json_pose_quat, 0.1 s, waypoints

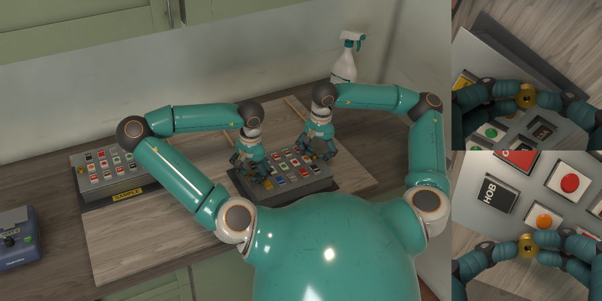R 397 -36 989, 1 0 -100, 61 79 0, 15, tips 0 -17 129, 12 14 129, -12 17 131. L 320 174 990, 1 0 -100, 57 82 1, 16, tips 0 18 129, 12 -14 129, -12 -16 130. Base. Camera -562 257 1880, 75 -1 -66, -4 -100 -3
{"right": {"position": [0.397, -0.036, 0.989], "rotation": [0.004, 0.321, 0.947, 0.000], "gripper": 0.015, "thumb": [0.000, -0.017, 0.129], "index": [0.012, 0.014, 0.129], "middle": [-0.012, 0.017, 0.131]}, "left": {"position": [0.320, 0.174, 0.990], "rotation": [0.006, 0.298, 0.955, 0.001], "gripper": 0.016, "thumb": [0.000, 0.018, 0.129], "index": [0.012, -0.014, 0.129], "middle": [-0.012, -0.016, 0.130]}, "base": [0.000, 0.000, 0.000]}

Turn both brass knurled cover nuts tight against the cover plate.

{"right": {"position": [0.397, -0.036, 0.988], "rotation": [0.001, 0.725, 0.689, -0.002], "gripper": 0.000, "thumb": [0.000, -0.010, 0.126], "index": [0.012, 0.009, 0.127], "middle": [-0.012, 0.009, 0.128]}, "left": {"position": [0.320, 0.173, 0.989], "rotation": [0.003, 0.708, 0.707, 0.006], "gripper": 0.001, "thumb": [0.000, 0.014, 0.128], "index": [0.012, -0.011, 0.128], "middle": [-0.012, -0.011, 0.128]}}
